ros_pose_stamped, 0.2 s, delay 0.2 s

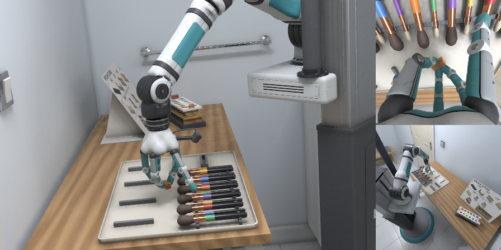R 126 631 65, 0 0 -100, 23 97 0, 10, tips 0 -15 145, 98 -32 141, 6 10 145, -6 10 145, -99 -32 141. Base. Camera -885 1477 571, 70 -66 -26, -70 -71 -10
pose: {position: {x: 0.1259, y: 0.6311, z: 0.0651}, orientation: {x: -0.116, y: -0.993, z: -0.002, w: 0.002}}
gripper: {position: 0.0098}
thumb: {thumb_x: 0.0000, thumb_y: -0.0149, thumb_z: 0.1454}
index: {index_x: 0.0983, index_y: -0.0319, index_z: 0.1411}
middle: {middle_x: 0.0060, middle_y: 0.0105, middle_z: 0.1452}
ring: {ring_x: -0.0058, ring_y: 0.0102, ring_z: 0.1454}
little: {little_x: -0.0987, little_y: -0.0319, little_z: 0.1406}
base: {forward: 0.0000, left: 0.0000, turn_left: 0.000}

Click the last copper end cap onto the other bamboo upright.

pose: {position: {x: 0.1930, y: 0.5486, z: 0.0779}, orientation: {x: -0.233, y: -0.973, z: 0.001, w: -0.002}}
gripper: {position: 0.0167}
thumb: {thumb_x: 0.0000, thumb_y: 0.0172, thumb_z: 0.1197}
index: {index_x: 0.0995, index_y: -0.0320, index_z: 0.1406}
middle: {middle_x: -0.0071, middle_y: -0.0144, middle_z: 0.1252}
ring: {ring_x: 0.0071, ring_y: -0.0148, ring_z: 0.1244}
little: {little_x: -0.0951, little_y: -0.0311, little_z: 0.1424}
